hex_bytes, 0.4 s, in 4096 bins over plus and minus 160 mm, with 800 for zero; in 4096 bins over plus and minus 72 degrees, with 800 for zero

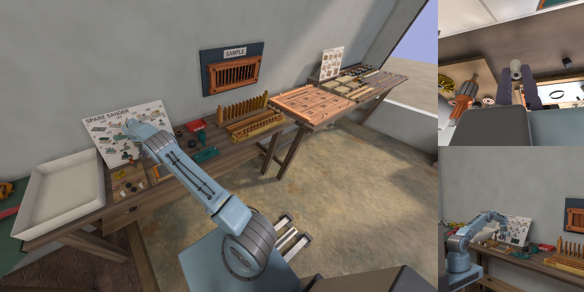R -431 643 591, -1 100 0, 84 0 54, 14. Base. Camera 688, 0 70 72, 100 0 0

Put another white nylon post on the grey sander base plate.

4FE8D1778800800800FE4800800800
